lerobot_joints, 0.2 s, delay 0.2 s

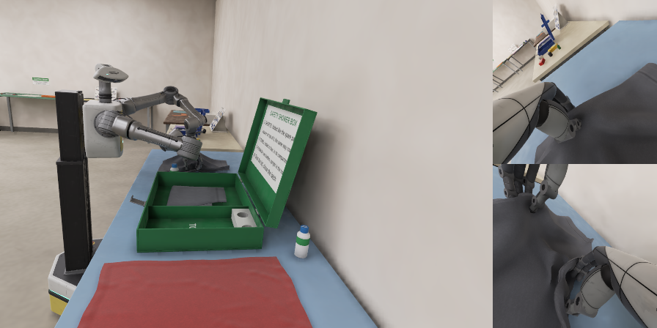R joints 69 42 -85 133 30 -90 100, 527 -27 28, 2 0 -100, 99 15 2, 46, tips 13 19 135, 25 81 135, 7 82 135, -11 82 131. L joints 102 44 -103 97 -92 92 -31, 568 153 78, -1 -8 -100, -20 -98 8, 0, tips 19 -50 130, 20 -66 135, 6 -65 134, -11 -61 132. Torso joints 624. Base. Camera 147 -1758 557, 38 89 -26, 92 -37 8
{"right_j1.pos": 68.7, "right_j2.pos": 42.0, "right_j3.pos": -85.0, "right_j4.pos": 133.4, "right_j5.pos": 30.3, "right_j6.pos": -89.8, "right_j7.pos": 99.8, "right_grip.pos": 45, "right_thumb_x.pos": 13.4, "right_thumb_y.pos": 19.3, "right_thumb_z.pos": 134.6, "right_index_x.pos": 25.0, "right_index_y.pos": 81.4, "right_index_z.pos": 135.4, "right_middle_x.pos": 6.8, "right_middle_y.pos": 81.9, "right_middle_z.pos": 135.4, "right_ring_x.pos": -11.2, "right_ring_y.pos": 82.5, "right_ring_z.pos": 131.4, "left_j1.pos": 101.9, "left_j2.pos": 43.7, "left_j3.pos": -103.4, "left_j4.pos": 97.4, "left_j5.pos": -91.6, "left_j6.pos": 92.1, "left_j7.pos": -31.0, "left_grip.pos": 0, "left_thumb_x.pos": 18.8, "left_thumb_y.pos": -49.6, "left_thumb_z.pos": 130.0, "left_index_x.pos": 19.9, "left_index_y.pos": -66.5, "left_index_z.pos": 134.9, "left_middle_x.pos": 5.9, "left_middle_y.pos": -64.7, "left_middle_z.pos": 134.1, "left_ring_x.pos": -11.4, "left_ring_y.pos": -61.2, "left_ring_z.pos": 131.7, "t1.pos": 624.1, "forward.pos": 0.0, "left.pos": 0.0, "turn_left.pos": 0.0}

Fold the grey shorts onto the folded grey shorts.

{"right_j1.pos": 68.5, "right_j2.pos": 40.3, "right_j3.pos": -85.3, "right_j4.pos": 132.3, "right_j5.pos": 29.9, "right_j6.pos": -90.3, "right_j7.pos": 100.2, "right_grip.pos": 44, "right_thumb_x.pos": 13.7, "right_thumb_y.pos": 19.3, "right_thumb_z.pos": 134.7, "right_index_x.pos": 25.0, "right_index_y.pos": 81.2, "right_index_z.pos": 135.4, "right_middle_x.pos": 6.8, "right_middle_y.pos": 82.0, "right_middle_z.pos": 135.4, "right_ring_x.pos": -11.1, "right_ring_y.pos": 81.8, "right_ring_z.pos": 131.4, "left_j1.pos": 101.9, "left_j2.pos": 43.8, "left_j3.pos": -103.4, "left_j4.pos": 97.4, "left_j5.pos": -91.6, "left_j6.pos": 92.1, "left_j7.pos": -31.0, "left_grip.pos": 0, "left_thumb_x.pos": 21.7, "left_thumb_y.pos": -79.1, "left_thumb_z.pos": 111.9, "left_index_x.pos": 21.4, "left_index_y.pos": -40.5, "left_index_z.pos": 123.7, "left_middle_x.pos": 6.4, "left_middle_y.pos": -54.5, "left_middle_z.pos": 129.2, "left_ring_x.pos": -11.4, "left_ring_y.pos": -60.7, "left_ring_z.pos": 131.6, "t1.pos": 624.1, "forward.pos": 0.0, "left.pos": 0.0, "turn_left.pos": 0.0}
